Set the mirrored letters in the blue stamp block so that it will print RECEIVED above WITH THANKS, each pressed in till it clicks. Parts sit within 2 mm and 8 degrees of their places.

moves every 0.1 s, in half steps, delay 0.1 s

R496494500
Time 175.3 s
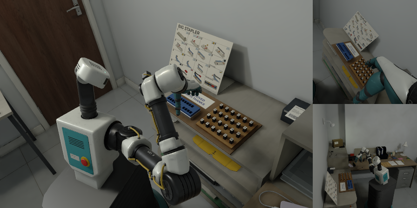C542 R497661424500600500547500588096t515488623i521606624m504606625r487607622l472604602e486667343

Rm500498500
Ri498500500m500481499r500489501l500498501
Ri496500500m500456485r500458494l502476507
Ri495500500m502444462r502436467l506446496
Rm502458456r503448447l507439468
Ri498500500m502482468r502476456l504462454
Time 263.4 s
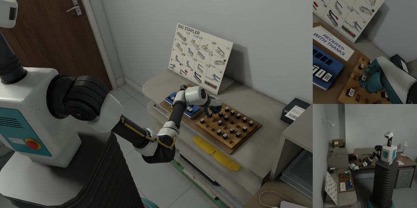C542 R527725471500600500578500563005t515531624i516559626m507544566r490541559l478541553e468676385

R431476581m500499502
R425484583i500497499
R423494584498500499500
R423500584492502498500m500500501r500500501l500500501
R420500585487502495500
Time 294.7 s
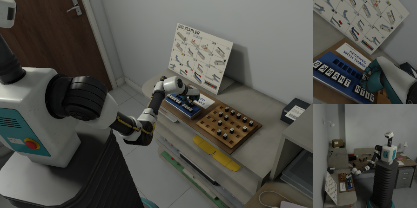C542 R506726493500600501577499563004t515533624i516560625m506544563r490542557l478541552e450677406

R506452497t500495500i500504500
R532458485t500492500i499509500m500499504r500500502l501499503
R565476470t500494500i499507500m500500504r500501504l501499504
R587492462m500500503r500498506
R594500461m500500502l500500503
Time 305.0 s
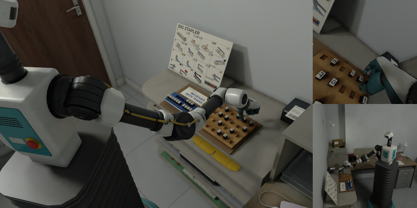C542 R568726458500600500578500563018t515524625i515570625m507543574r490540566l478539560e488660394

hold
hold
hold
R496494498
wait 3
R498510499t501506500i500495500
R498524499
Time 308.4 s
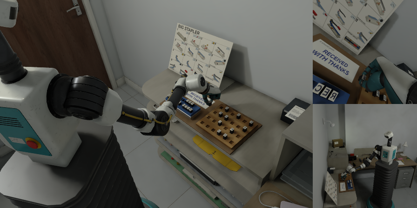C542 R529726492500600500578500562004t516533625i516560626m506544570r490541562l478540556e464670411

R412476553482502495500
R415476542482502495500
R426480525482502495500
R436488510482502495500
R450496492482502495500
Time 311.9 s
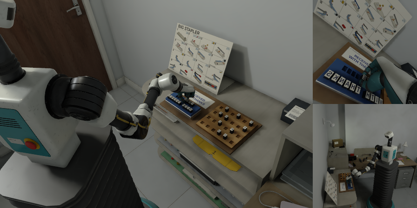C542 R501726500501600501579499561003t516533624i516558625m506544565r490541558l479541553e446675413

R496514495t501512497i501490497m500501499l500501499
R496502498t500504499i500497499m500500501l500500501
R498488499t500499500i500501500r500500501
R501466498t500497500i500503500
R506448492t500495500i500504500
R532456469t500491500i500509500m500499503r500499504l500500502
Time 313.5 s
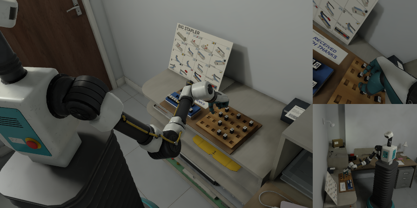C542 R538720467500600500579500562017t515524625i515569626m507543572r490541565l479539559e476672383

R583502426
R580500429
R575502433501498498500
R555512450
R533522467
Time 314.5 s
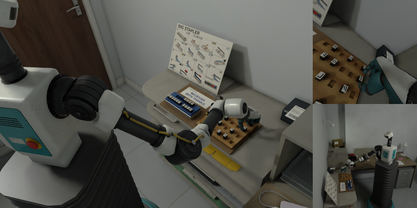C542 R565726444500600501578500562017t515524625i515569626m507543574r490540566l478539559e490661371

R497512501t500506500i500494500
R497526501
R497524501i500494500
R497510501t500505500i501494500
R498502499t500504500i501494500
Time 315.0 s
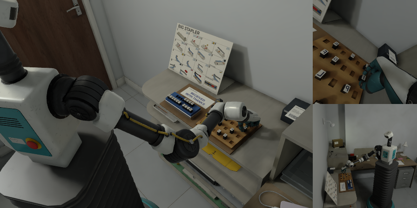C542 R565730444500600500578500562009t515530625i515563626m507543574r490540566l478539559e488662374

Rt500505500i501494500
Rt500501499i500497499
Rt501505498i501494498m500500499r500500499l501500499
Rt501509497i501490496m500500497r500500497l501500497
Ri501492497
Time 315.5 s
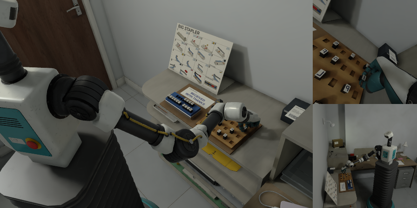C542 R565731444500600500578500562005t515532624i516559626m507544574r490540566l479539559e488663375

R496494500t500508498m500500497r500500497
R496480500t500507498i501494498m500500497r500500497l500500498
R496468503t501505499i501495499m500500497l500500498
R492472516i501496499m500500497r500500497l500500498
R485484533t501504499r500501498l500501499
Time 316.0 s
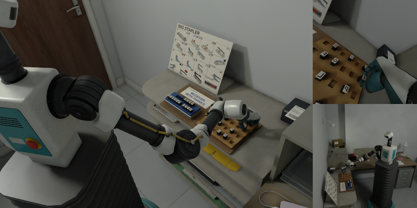C542 R564727444500600501578499562005t515532624i516559626m507544569r490540561l479540555e489662373

R475492552t500504499r500501499
R469494565i500496499r500501501
R460496576m500500501l500500501
R453494582t500503499i500497499
R444492586m500500502r500500501
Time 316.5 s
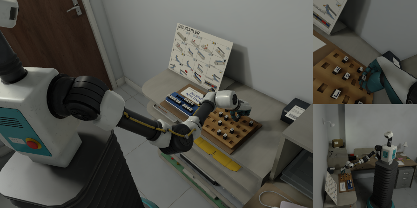C542 R557726460500600501578500562005t515532624i516560626m507544568r490541561l478541555e485665384

R436494589l501499501
R430496588
R425500583
R420500580
R418500577r500500501
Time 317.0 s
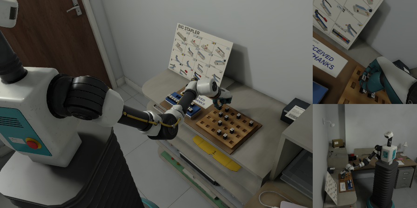C542 R541726483500600500578500562005t515532624i516560625m507544569r490541562l479540556e473669403

R415496573
R413490568498500499500
R411484562492500498500
R412480558487502495500
R413476550482502495500
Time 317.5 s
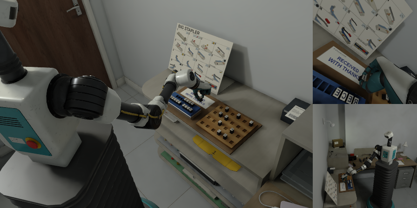C542 R521725500501600498578501562005t515532624i516560625m507544569r490541562l479540556e459668418

R419476539482502495500
R429480520482502495500
R437488504482502495500
R453498487482502495500
R467502481484502496500
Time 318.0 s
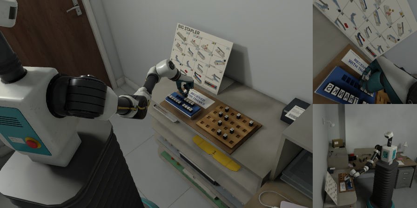C542 R500721508505598480580508560005t515532624i516560625m507544569r490541562l479540556e446664429

R482504482488502496500
R492500489
hold
hold
hold
R497502496501502498500
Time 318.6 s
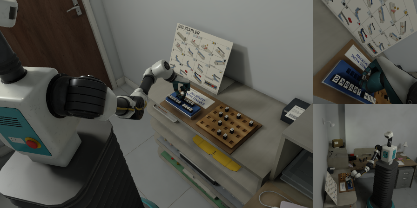C542 R497722505507596474581510558005t515532624i516560625m507544569r490541562l479540556e443665429

R497506496504502497500
R497508496502502496500
R498504499
R499500506
R500498509
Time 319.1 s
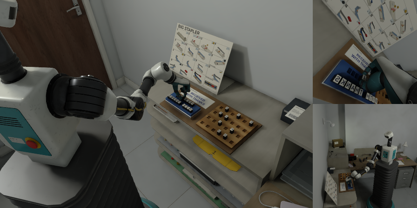C542 R497724505508596475582508557005t515532624i516560625m507544569r490541562l479540556e443665429

R499498506503500499500
R499498502506500501500
R501498494515500506500
R503498486527500509500
R503502481533500510500
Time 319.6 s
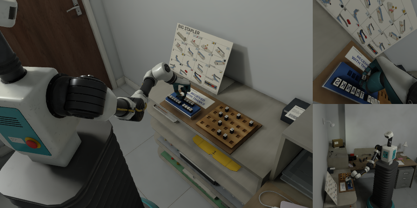C542 R498724506506598482581506558005t515532624i516559625m507544569r490541562l479540556e443666428

R502502483531502509500
R499500488520502506500
R498498495508500502500
hold
hold
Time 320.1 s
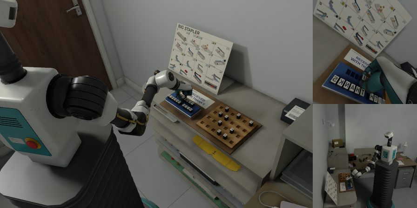C542 R498725504500600500582500558005t515532624i516560625m507544569r490541562l479540556e444674416

hold
hold
hold
R499496497
hold
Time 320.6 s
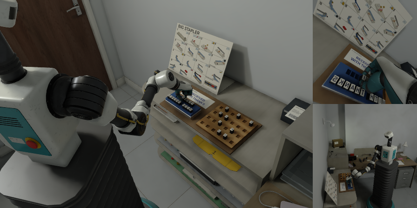C542 R498725504500600500581500558005t515532624i516560625m507544569r490541562l479540556e444674416

hold
hold
R498498499t502507498i501493498
R498502499t503512497i502488496m500500499r500500498l500501499
R496514498t502515496i502486495m500500497r500500497l500500498
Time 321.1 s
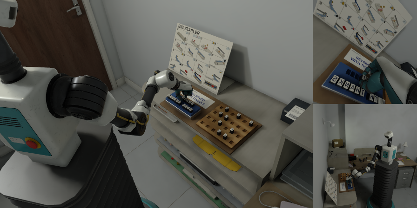C542 R498725504500600500581500558004t515532624i516559625m507544569r490541562l479540556e444674416

R497522496
R496520495m500500497r500500497l500501498
Rm500500497l501501498
Rr499501497l500501498
hold
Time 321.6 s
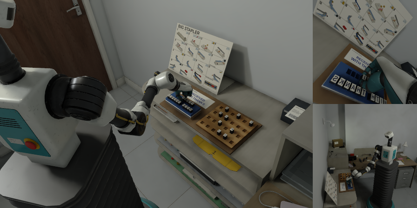C542 R498727504501600501581499558003t515533624i516558625m507544565r490541558l479541553e444673417

R497514496t501511497i501490497m500501499
R497504496t500504499i500497499m500501500r500500501
R499490497t500499500i500501500m500500501r501499501l501500501
R499470497t500497500i500503500
R505452491t500495500i500504500
R518456464t500492500i499509500m500499503r500500502l500499502
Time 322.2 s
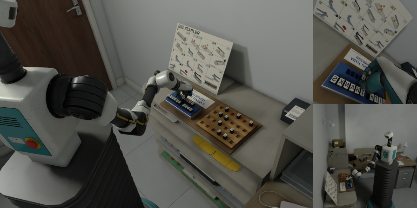C542 R499725503500600500582500558007t515531624i516560625m507544565r491541558l479541553e444674416

R538474432500498500500t500495500m499499505r499501504
R551490414m499500504r499500504l501498503
R556498410500498500500m499501504r500500504l501498503
R556502410m500501503r500500503
R553502410500498500500m500500502r500500502l500500502
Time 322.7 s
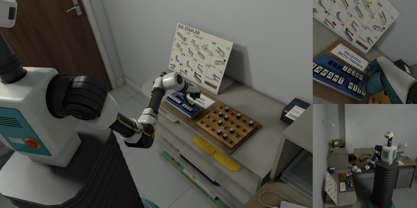C542 R509719487500600500581499559017t515525624i515569625m506544570r490541562l479539556e452679401

R554500409m500500502r500500502
R553502410500498500500m500500502l500500501
R555502411m500500502r500500502l500500501
R555502411500498500500l500500501
R556500410m500500501
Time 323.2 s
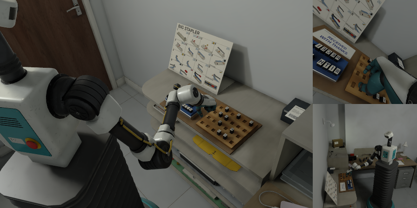C542 R523721464500600500580499560017t515524624i515570625m506544573r490541565l479538558e468677376

R556502410500498500500l500501501
R555502411
R549504419500498500500r500499500
R536514440
R521524464498498499500
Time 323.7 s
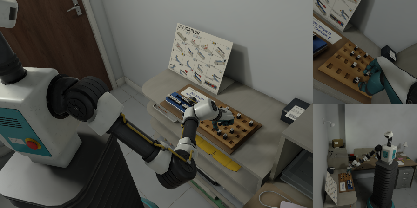C542 R537722440500600501579499561017t515524624i515570625m506543574r490541566l479539560e485661352

R509518487
R501508498500498500500
hold
hold
hold
